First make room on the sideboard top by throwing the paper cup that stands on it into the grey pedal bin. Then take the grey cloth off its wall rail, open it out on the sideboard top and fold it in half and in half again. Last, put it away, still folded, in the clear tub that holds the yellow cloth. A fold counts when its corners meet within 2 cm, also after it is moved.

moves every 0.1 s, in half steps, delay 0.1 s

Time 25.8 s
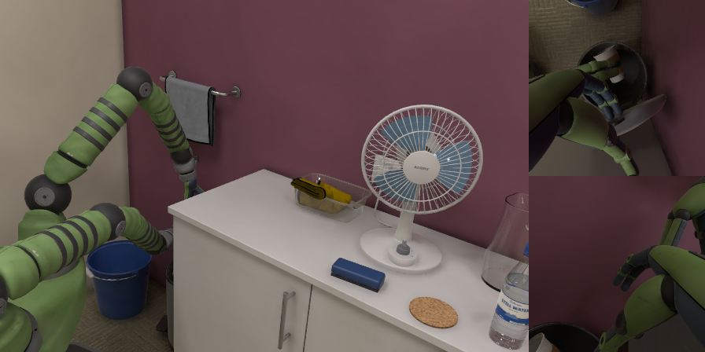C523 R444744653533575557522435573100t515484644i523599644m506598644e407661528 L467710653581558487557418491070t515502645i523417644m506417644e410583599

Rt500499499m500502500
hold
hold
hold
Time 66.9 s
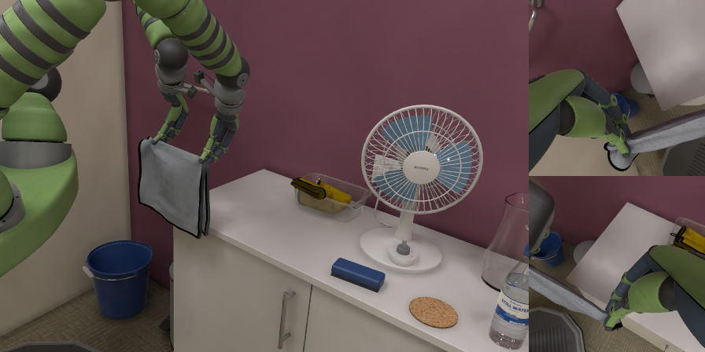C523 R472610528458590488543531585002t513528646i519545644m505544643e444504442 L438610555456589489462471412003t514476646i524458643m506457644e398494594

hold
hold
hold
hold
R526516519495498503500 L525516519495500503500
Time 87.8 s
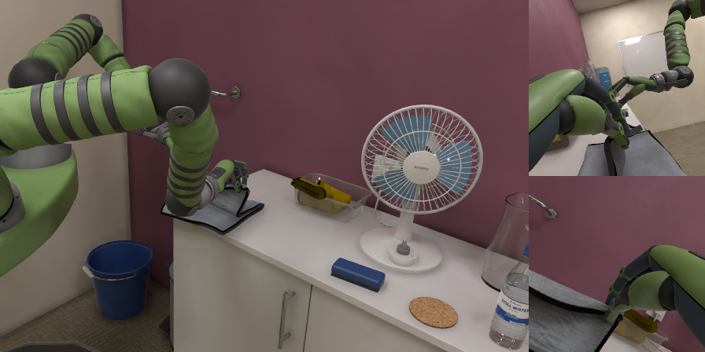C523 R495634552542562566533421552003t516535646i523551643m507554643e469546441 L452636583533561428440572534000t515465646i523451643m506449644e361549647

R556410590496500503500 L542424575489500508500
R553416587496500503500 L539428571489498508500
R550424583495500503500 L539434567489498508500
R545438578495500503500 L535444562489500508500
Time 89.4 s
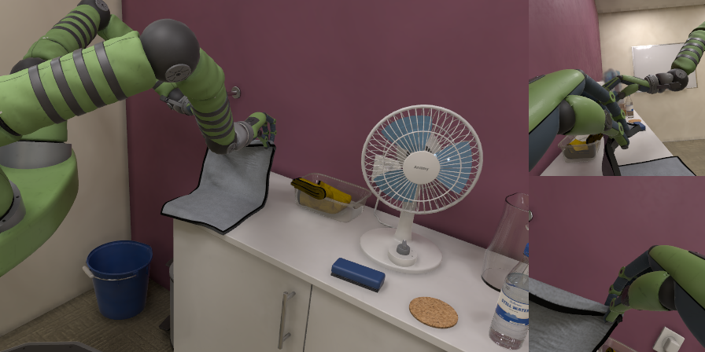C523 R511614577540567563536426557003t516535646i524551643m507554643e464536454 L464617603529556422434570526000t515465646i523451643m506449644e367540643

hold
hold
hold
hold
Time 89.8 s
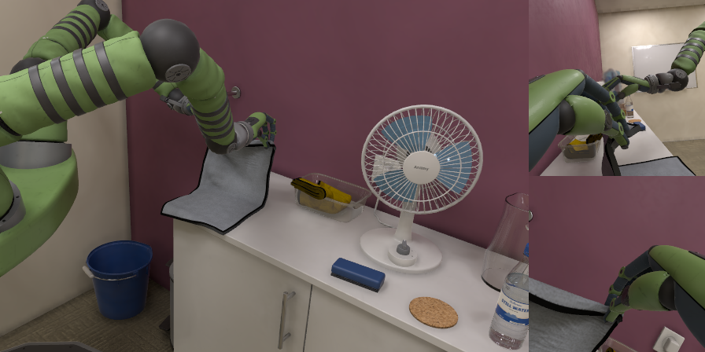C523 R511614577540567563536426557003t516535646i524551643m507554643e464536454 L464617603529556422434570526000t515465646i523451643m506449644e367540643

hold
hold
hold
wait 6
R496522493 L494516489e495518507
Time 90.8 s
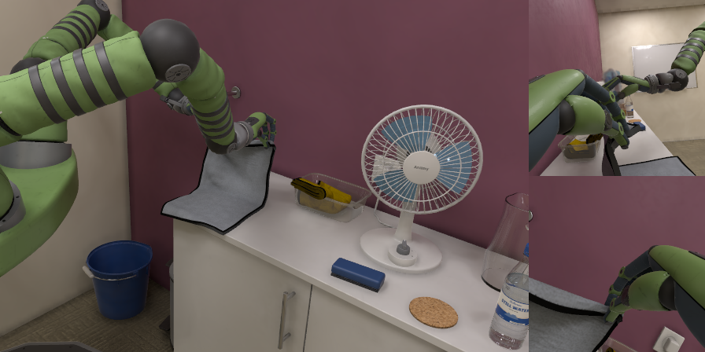C523 R511614577540567563536426557003t516535646i524551643m507554643e464536454 L464617603529556422434570526000t515465646i523451643m506449644e367540643

R492546483502500500500 L487536478504500497500
R480564461504500497500 L475550460507500494500
R467568440507500496500 L466554444511500492500
R456568425507500494500 L459556433512500491500
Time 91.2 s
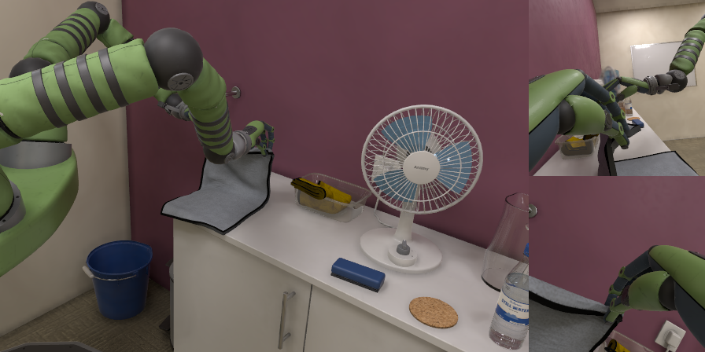C523 R509622573540566564535425556003t516535646i524551643m507554643e466541453 L461624598530557424435571528000t515465646i523451643m506449644e366544645

R450570418507500496500 L456556427514500491500e476532511
R450572418507500496500 L456560427514500489500
R452572418507500496500 L457560429514500489500
R453570420507500496500i497490496 L457560429514500489500
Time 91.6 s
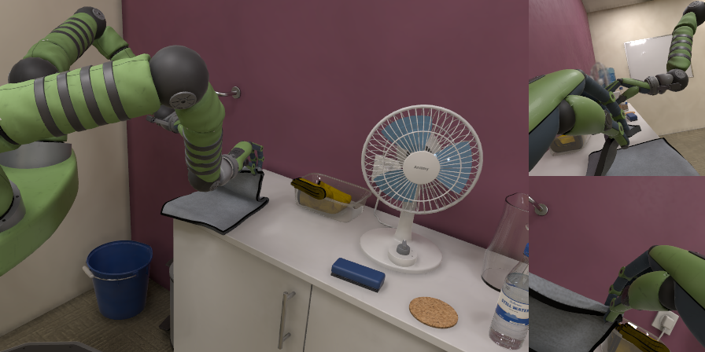C523 R501633561542562566534422553003t516535646i524551643m507554643e469548446 L455634588534561428439572533000t515465646i523451643m506449644e362549647

R453566422507500494500 L457560429514500489500
R453564422507500494500 L457558431514500489500
R451560422507500494500 L459556433514502489500e474556512
R454554428507500496500 L460550437512502491500e473560508
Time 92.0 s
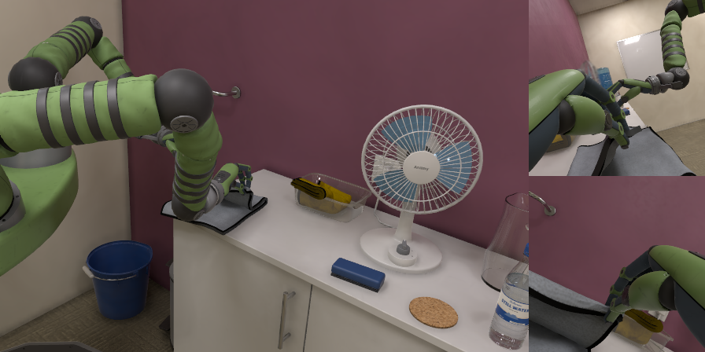C523 R494643549544559568531419550003t515535646i522551643m507554643e472556441 L449643578538564433443573538000t515465646i523451643m506449644e358557649

R457548433505500497500 L463546440511502494500e477554507
R463542440 L467540448
R467534448 L470534453504500497500
R469532451502500500500 L473530457
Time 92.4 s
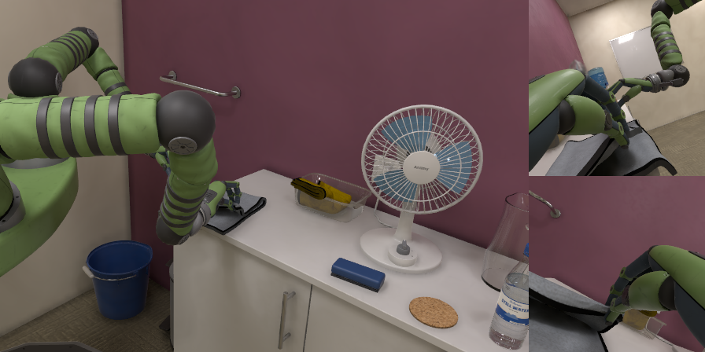C523 R488650539545557569530417548003t515535646i522551643m507554643e473563436 L444650569539566435446573541000t515465646i523451643m506449644e354565650

R473528457 L475528460
R481522467 L482518471
R488512480 L488510482
hold
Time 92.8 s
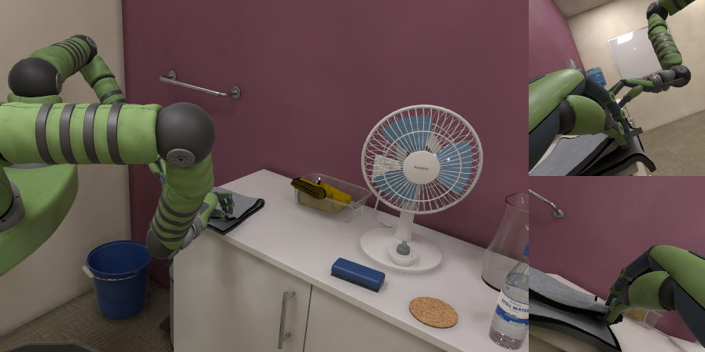C523 R485654534545556570530417547003t515535646i522551643m507554643e474566433 L441654565539565435446573541000t515465646i523451643m506449644e353570650

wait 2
L500498498
Lt501480497
Rt501515498i499492497m499494498 Lt501486498i498508497m500506497
R499496496t500503500i500498499m499497499 L498496498t500497500i499501500m500502499
R499494494t500493501i500504501m500501501 Lt500507501i500495501m500497500
R498494492i500503501m500499500 L498494498t500505500i500497501m500499500
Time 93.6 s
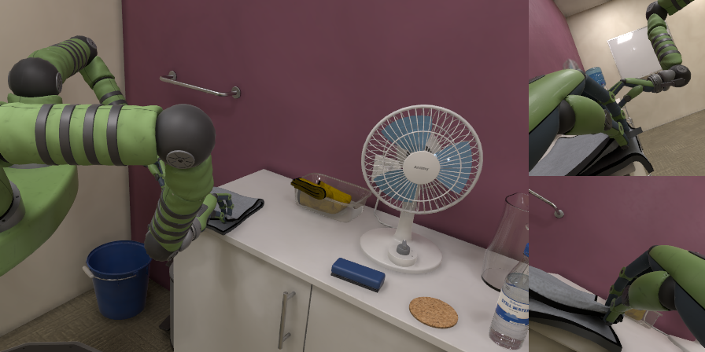C523 R485654534545556570530417547005t515533646i523551643m506555643e474566433 L441654564539565435446573541002t515466646i523450643m506448644e353570650

R496494493t500489500i500508501m500505500 Lt500511500i500492500m500493500
R496494493t500495500i500503500m500502500 L496494501t500505500i500497500m500497500
R490494484t500494500i500506500m500506500 L491494506t500507500i500493500m500494500
R486490472t500497500i500503500m500503500 L482494512t500502500i500498500m500498500
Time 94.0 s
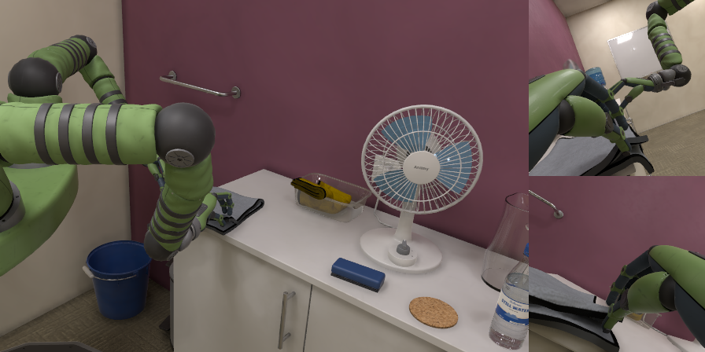C523 R485654533545556570530417547019t515524647i523558644m506558644e473565432 L441654564539565435446573541016t515475646i523443644m506443644e353569650

R475484460t500495500i500505500m500505500 L473492518t500506500i500494500m500494500
R467478452t500497500i500502500m500502500 L466488522t500503500i500498500m500498500e474472495
R460468445t500495500i500504500m500504500 L458484525t500506500i500495500m500494500
R456462446t500497500 L456484526i500496500m500496500
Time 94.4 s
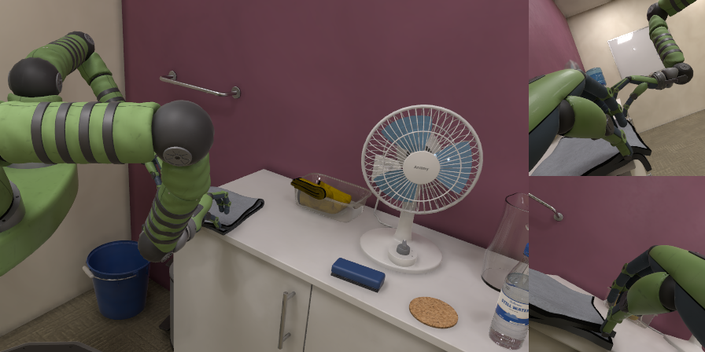C523 R481651527545556570530417547029t515519647i523562644m506563644e473562427 L437653567539565435446573541026t515479647i523438644m506438644e349565649

R465468458 L465486520
hold
Lt500501500
hold
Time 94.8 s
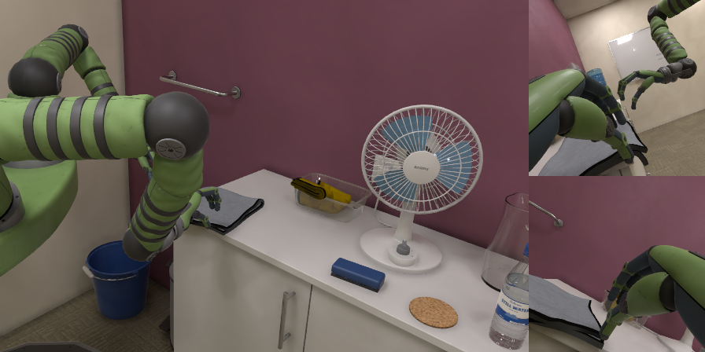C523 R476647521545556570530417547034t515517647i523565644m506565644e472559424 L432651571539565435446573541034t515483647i523434644m506434644e347561648

hold
hold
R510516510495498503500t500499500i500501500m500501500
R521534522487496507500t500498500i500502500m500502500
R531548532484494510500
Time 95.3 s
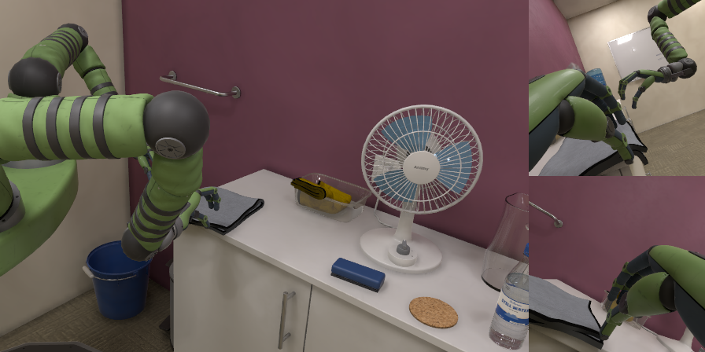C523 R477648522544557569531418548035t515516647i523566644m506566644e472559425 L432651571539565435446573541034t515484646i523434644m506434644e347561648

R532552534482494512500
R529550529486496509500
R521548524489498506500
R513546516
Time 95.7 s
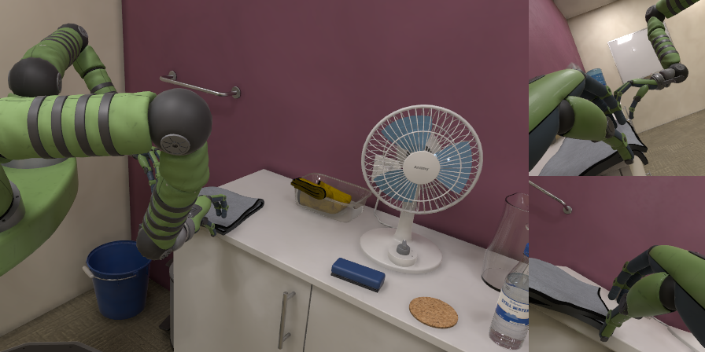C523 R482657527539565565533424556038t515515647i523567644m506567644e473560430 L432651571539565435446573541034t515484646i523434644m506434644e347561648

R508540511
R505528505
R500516500
R494506493
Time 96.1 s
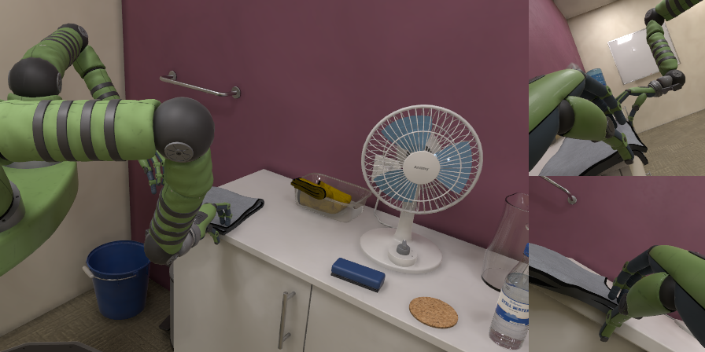C523 R483663529538567564534426557038t515515647i523567644m506567644e473564432 L432651571539565435446573541034t515484646i523434644m506434644e347561648

R491502488
R488500484
R488494484
R489468488
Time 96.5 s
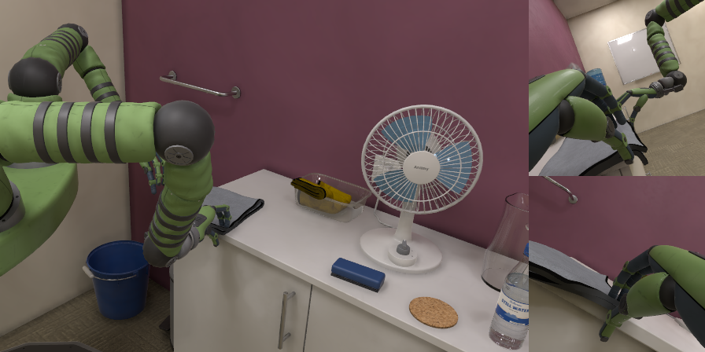C523 R482663527538567564534426558039t515515647i523568644m506568644e473564431 L432651571539565435446573541034t515484646i523434644m506434644e347561648

R491436494t500499500i501500500m500500499
R490398502500498500500
R489376515495496497500t500499500i500501500m500501500
R493384546488484490500
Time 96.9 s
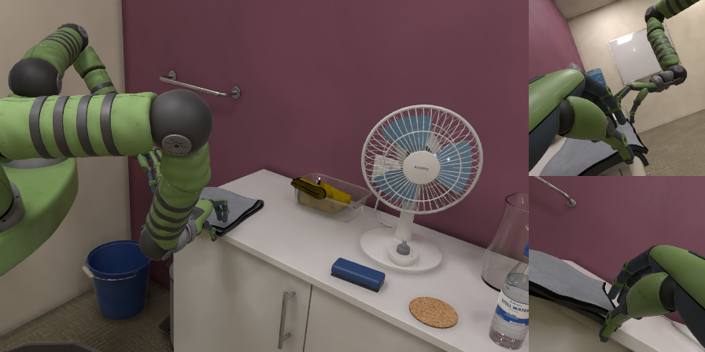C523 R481654527538567564534426558039t515514646i524568644m506568643e471553429 L432651571539565435446573541034t515484646i523434644m506434644e347561648

R501404584476474483500
R509432619466462474500
R513450640457454470500
R512464647452452467500
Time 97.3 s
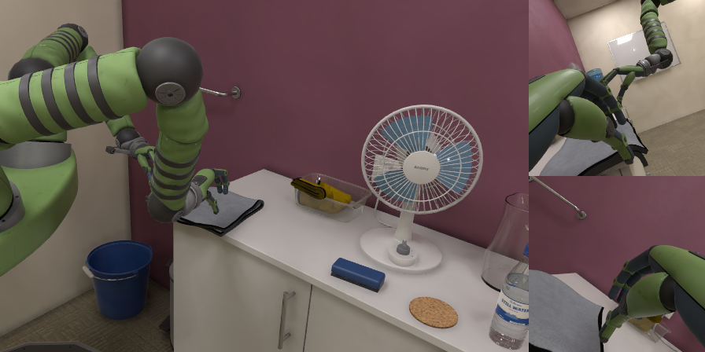C523 R481640539535572560518432571040t515513646i523569644m506568643e466535440 L432651571539565435446573541034t515484646i523434644m506434644e347561648

R506472646448452466500
R499478641446454466500
R492484637444456467500
R484490630442460467500
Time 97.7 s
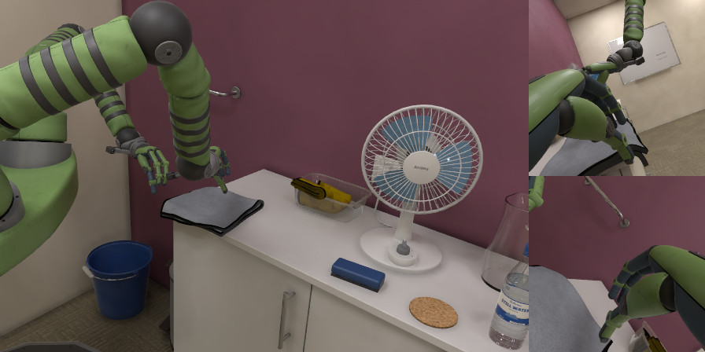C523 R482637562535581548487453588040t515513646i523569644m506568643e458527458 L432651571539565435446573541034t515484646i523434644m506434644e347561648

R477496623440462468500
R469502615438464468500
R463508606436466468500
R455514597435468471500
